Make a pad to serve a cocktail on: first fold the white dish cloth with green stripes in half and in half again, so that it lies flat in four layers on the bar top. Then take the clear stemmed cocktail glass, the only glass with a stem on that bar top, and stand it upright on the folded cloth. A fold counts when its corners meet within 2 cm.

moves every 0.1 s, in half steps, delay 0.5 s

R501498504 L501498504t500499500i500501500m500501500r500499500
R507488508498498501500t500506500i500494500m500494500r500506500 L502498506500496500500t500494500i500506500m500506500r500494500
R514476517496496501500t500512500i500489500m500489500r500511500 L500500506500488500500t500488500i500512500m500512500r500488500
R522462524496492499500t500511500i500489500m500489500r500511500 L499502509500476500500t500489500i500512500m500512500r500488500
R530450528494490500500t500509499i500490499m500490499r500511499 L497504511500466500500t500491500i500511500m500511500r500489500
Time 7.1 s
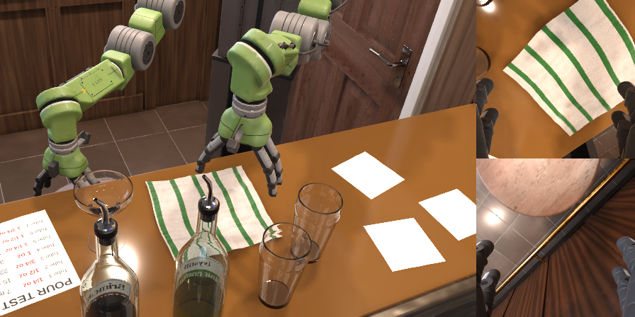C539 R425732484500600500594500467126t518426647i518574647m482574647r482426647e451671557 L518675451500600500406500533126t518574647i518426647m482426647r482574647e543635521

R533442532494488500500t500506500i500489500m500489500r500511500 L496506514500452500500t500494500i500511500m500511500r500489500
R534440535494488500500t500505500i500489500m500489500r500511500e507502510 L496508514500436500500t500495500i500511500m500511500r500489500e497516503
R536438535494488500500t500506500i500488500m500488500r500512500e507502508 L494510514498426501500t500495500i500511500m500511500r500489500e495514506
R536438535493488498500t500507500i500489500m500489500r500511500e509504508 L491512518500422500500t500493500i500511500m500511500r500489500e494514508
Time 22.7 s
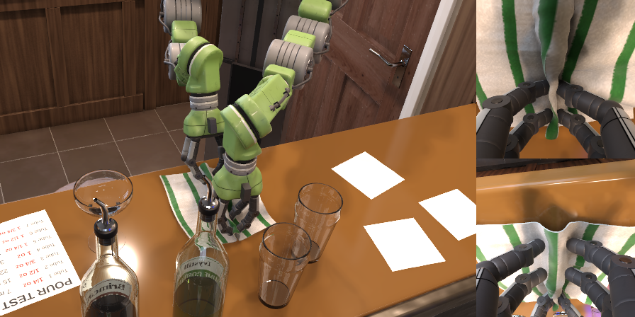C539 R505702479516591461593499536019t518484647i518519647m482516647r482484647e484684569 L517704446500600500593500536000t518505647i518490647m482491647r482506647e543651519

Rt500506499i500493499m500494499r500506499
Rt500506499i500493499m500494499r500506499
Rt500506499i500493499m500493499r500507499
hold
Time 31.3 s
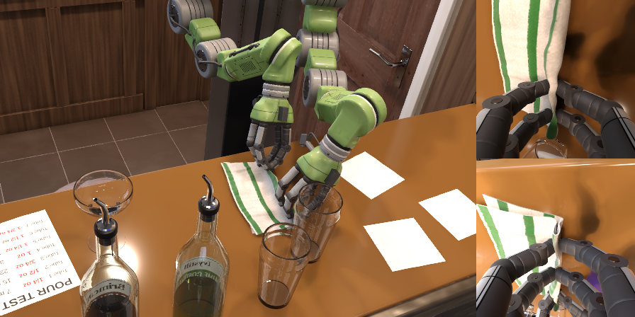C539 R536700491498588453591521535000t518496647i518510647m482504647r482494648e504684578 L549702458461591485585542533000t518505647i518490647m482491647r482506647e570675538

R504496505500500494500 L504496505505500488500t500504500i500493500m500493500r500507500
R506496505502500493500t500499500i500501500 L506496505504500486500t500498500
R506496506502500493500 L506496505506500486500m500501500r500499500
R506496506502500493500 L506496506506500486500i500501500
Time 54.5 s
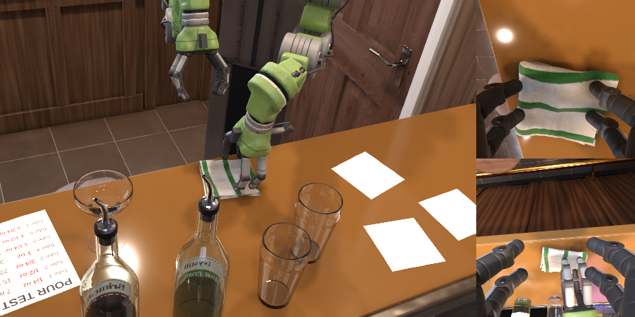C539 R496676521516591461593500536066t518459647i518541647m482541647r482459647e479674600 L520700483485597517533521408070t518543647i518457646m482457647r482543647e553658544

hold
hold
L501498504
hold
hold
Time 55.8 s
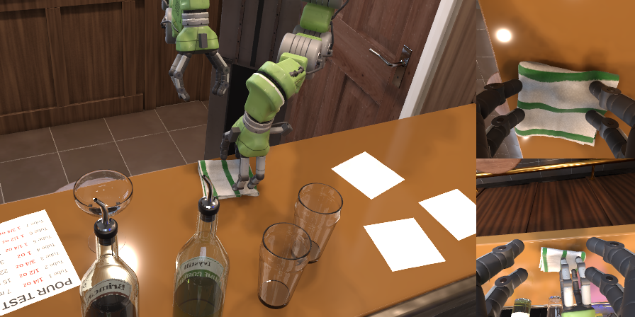C539 R496676521516591461593500536066t518459647i518541647m482541647r482459647e479674599 L520700483487598513533517407070t518543647i518457646m482457647r482543647e552660546

L499508504494500495500e497510505
L501506504e499504503
hold
Lm500499500
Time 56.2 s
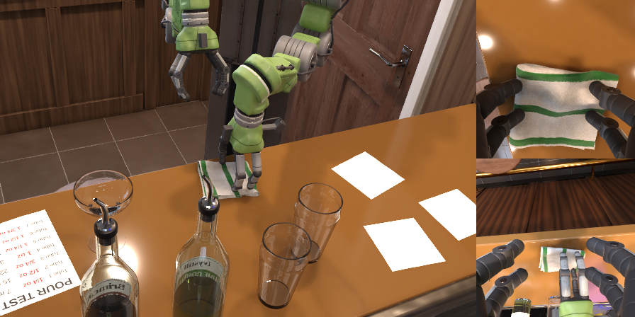C539 R496676521516591461593500536066t518459647i518541647m482541647r482459647e479674599 L519702484497600503534504406070t518543647i518457646m482457647r482543647e550663550

hold
L501498502t500503500i500498500m500496500r500503500
L498472501t500510500i500492501m500489500r500510500
L492442496499498503500t500517500i500484501m500482500r500517500
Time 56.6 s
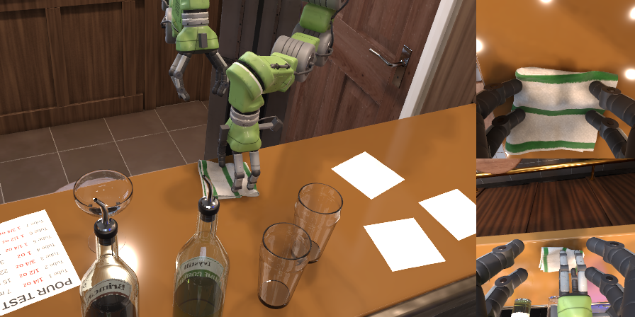C539 R496676521516591461593500536066t518459647i518541647m482541647r482459647e479674599 L519703484500600499534500406070t518543647i518457646m482458646r482543646e550664551

L475426481492490509500t500517500i500482500m500482500r500519500
L456426466488484516500t500515500i500484499m500484500r500516500
L443432457485480519500m500491500e479476465
L439438454483478520500m500496500e478476471
L439442452484478522500
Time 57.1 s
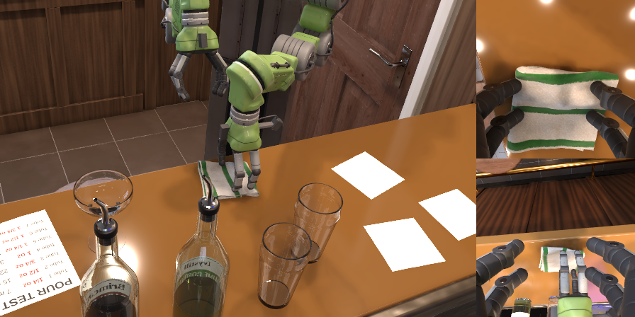C539 R496676521516591461593500536066t518459647i518541647m482541647r482459647e479674599 L519699483499600500534500406081t518549647i518452647m482451647r482548647e549660550

L439442452484478522500
L439442452482478522500
L439444452482476522500
L439442452482476522500
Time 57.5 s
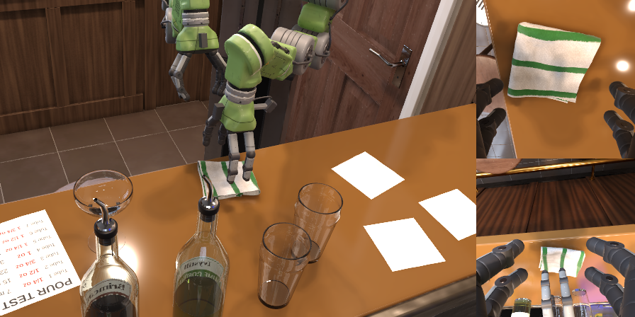C539 R496676521515591460593500536066t518459647i518541647m482541647r482459647e479674599 L509684475489599490546496411116t518567647i518434647m482433647r482567647e545654544

L437446453482478522500
L431462448482478522500
L425482442481478521500
L422498438483480520500
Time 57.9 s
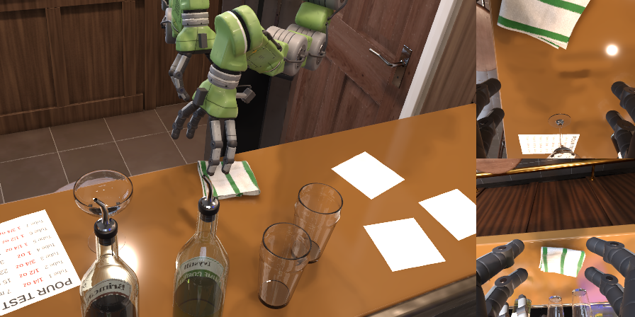C539 R496676521515591461593500536066t518459647i518541647m482541647r482459647e479674600 L495672463477594476561495421118t518567647i518434646m482433647r482568647e539653536

L425510440485482519500
L436512449488486514500
L453510462489490512500
L474506483492494509500
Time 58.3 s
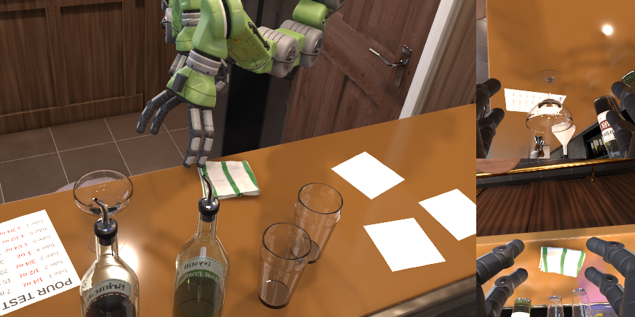C539 R496676521515591460593500536066t518459647i518541647m482541647r482459647e479674600 L480662451469586461574496433118t518567647i518434646m482433647r482568647e531651531

L492502496
L503498501
hold
hold
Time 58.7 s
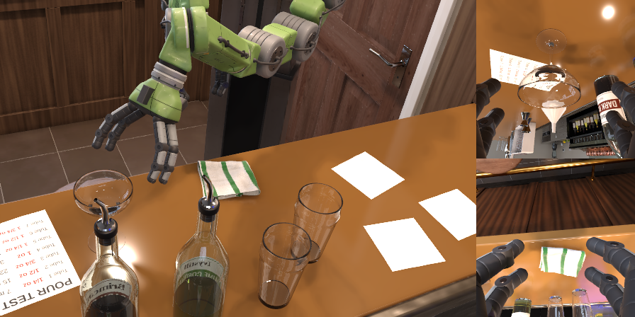C539 R495676521515591461593500536066t518459647i518541647m482541647r482459647e479674600 L465664439465579450582499442118t518567647i518434646m482433647r482568647e525649528

hold
hold
L503500501
hold
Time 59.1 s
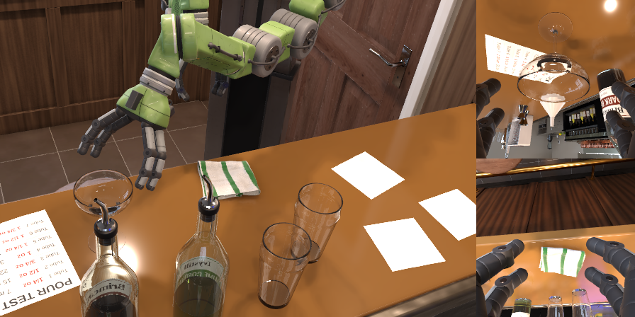C539 R496676521516591461593500536066t518459647i518541647m482541647r482459647e479674600 L463664437464577447583500444118t518567647i518434646m482433647r482568647e525649528

hold
hold
L494508495
L486516490
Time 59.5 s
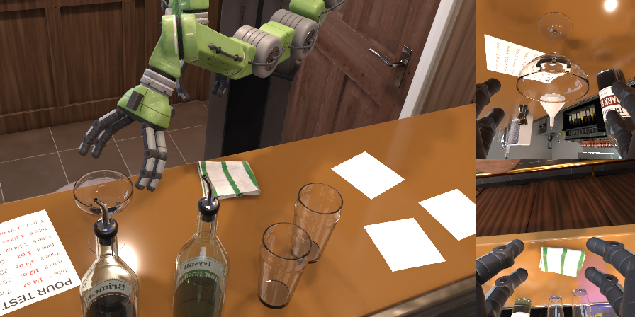C539 R495676521516591461593500536066t518459647i518541647m482541647r482459647e479674600 L463665437464577447583500444118t518567647i518434646m482433647r482568647e525649528

L483522486
L487524485
L489524485498500501500
L491524486
L490524488
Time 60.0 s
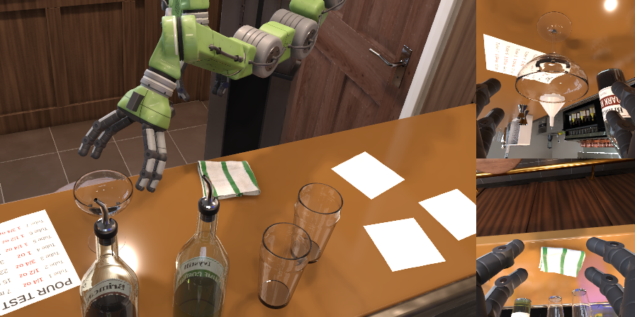C539 R496676521516591461593500536066t518459647i518541647m482541647r482459647e479674600 L462666436464577447583500444118t518567647i518434646m482433647r482568647e524649527

L493520490
L496510495
hold
hold
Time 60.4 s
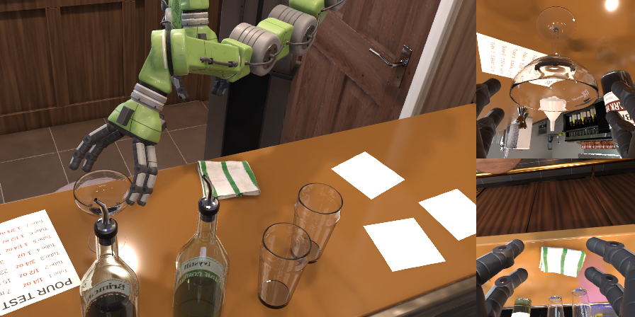C539 R495676521516591461593500536066t518459647i518541647m482541647r482459647e479674600 L458672432464577447583500444118t518567647i518434646m482433647r482568647e523647526

hold
hold
hold
hold
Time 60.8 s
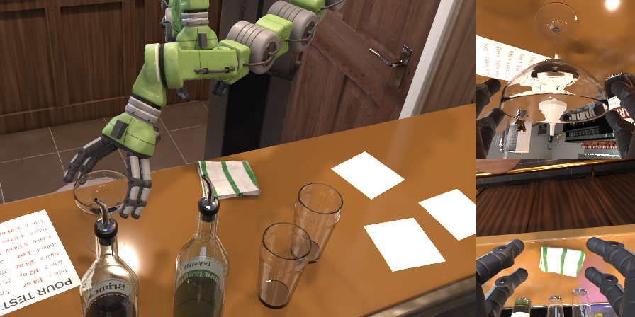C539 R495676521516591461593500536066t518459647i518541647m482541647r482459647e479674600 L457675429464577447583500444118t518567647i518434646m482433647r482568647e522645525

hold
L501500504t500494500i500505500m500505500r500495500
L502502506
Li500505500
Lt500498500i500505500m500504500r500496500
Li500505500m500504500r500496500
Lt500498500i500505500m500504500r500496500
Lt500497500i500505500m500504500r500496500
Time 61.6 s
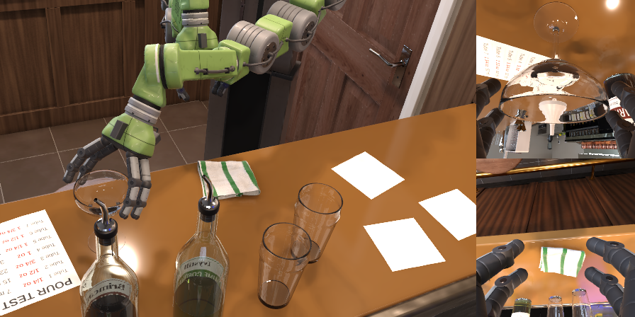C539 R495676521516591461593500536066t518459647i518541647m482541647r482459647e479674600 L457676429464577447583500444112t518564647i518436647m482435647r482565647e522646525

Lt500497500i500505500m500504500r500496500
Lt500497500i500505500m500504500r500496500
Lt500497500i500505500m500505500r500495500
Lt500497500i500506500m500505500r500495500
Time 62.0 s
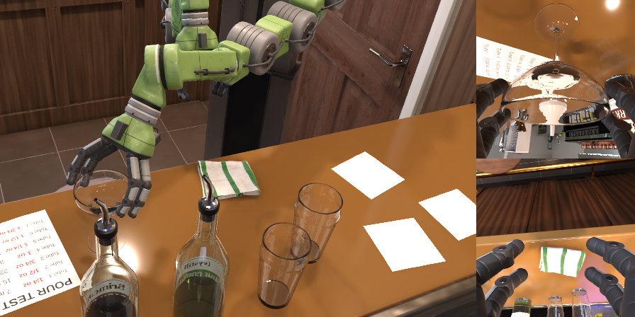C539 R496676521516591461593500536066t518459647i518541647m482541647r482459647e479674600 L457676430464577447583500444100t518560647i518443646m482441647r482559647e522646525

Lt500496500i500506500m500505500r500495500
Lt500496500i500501500m500499500r500501500
Lt500496500i500499500m500499500
Lt500501500i500501500m500501500r500499500
Lt500498500i500508500m500508500r500493500
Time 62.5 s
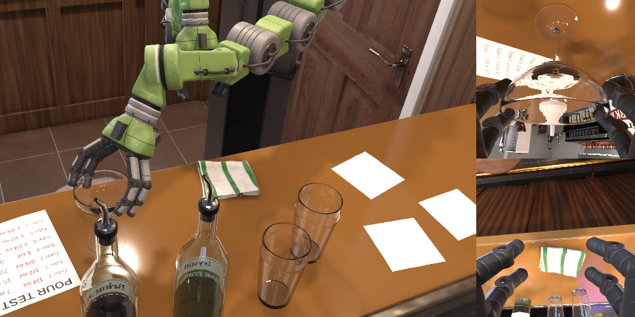C539 R495676521516591461593500536066t518459647i518541647m482541647r482459647e479674600 L457676430464577447583500444091t518556647i518449646m482446647r482554647e522646525

Lt500494500i500515500m500513500r500487500
Lt500493500i500513500
Lr500488501
hold
Lr500488501
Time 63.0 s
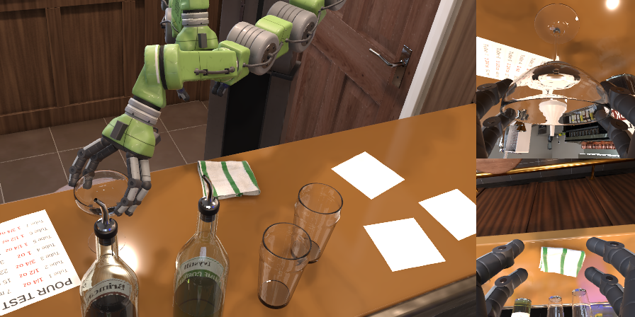C539 R496676521516591461593500536066t518459647i518541647m482541647r482459647e479674600 L457676430464577447583500444086t518553647i518451646m482448646r482554646e522646525

hold
L501492504
L501478504
L508466512
L521462527
L534464542
L545468555500498500500e520540525
L554474565e524544530
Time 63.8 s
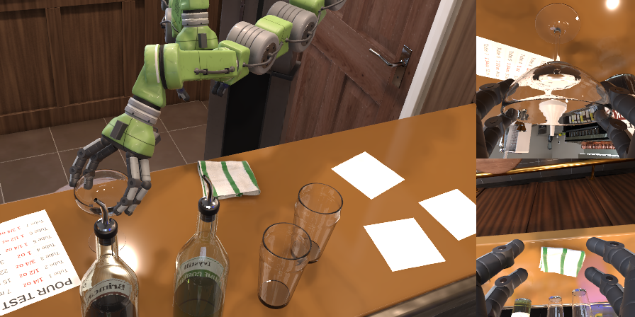C539 R495676521516591461593500536066t518459647i518541647m482541647r482459647e479674600 L457674430464576447583500444084t518552647i518452646m482449646r482554647e522645525

L555478569499498498500
L558482564501496497500
L560486559502494499500
L565492555502494499500
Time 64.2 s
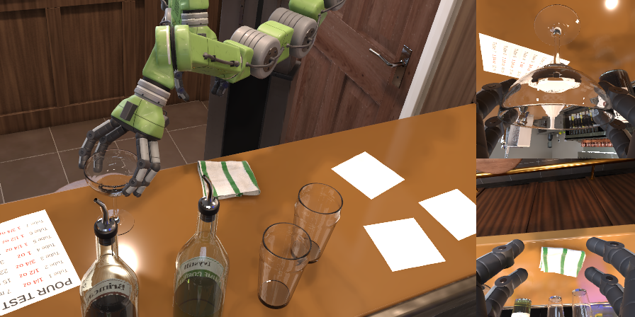C539 R495676521516591461593500536066t518459647i518541647m482541647r482459647e479674600 L463667437464576446583500444079t518550647i518455647m482450646r482551647e525652529

L569496552502494499500
L571496551502492499500
L572496551501492497500
L572496551501492497500
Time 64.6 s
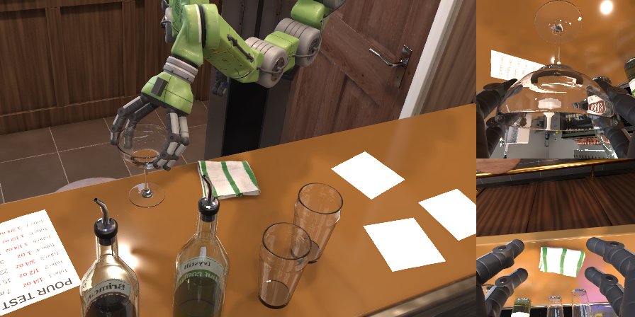C539 R496676521516591461593500536066t518459647i518541647m482541647r482459647e479674600 L475663451465576445585500447077t518550647i518456647m482450647r482550647e531662537

L571496551502492499500
L571498551502492499500
L571498551501494497500
L565506547501494497500
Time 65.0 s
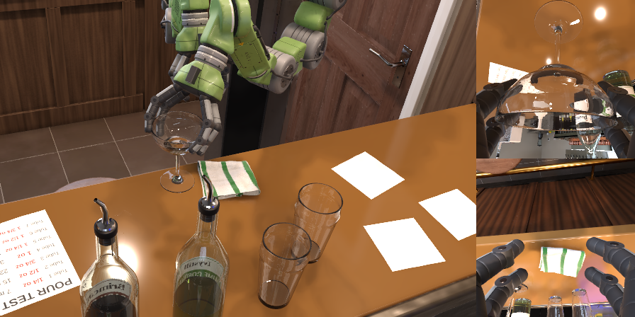C539 R496676521516591461593500536066t518459647i518541647m482541647r482459647e479674600 L490663461468576443587500451077t518550647i518456647m482451647r482550647e539669544

L552522538
L538534528502498499500i500506500r500492500
L526534517
L514524510
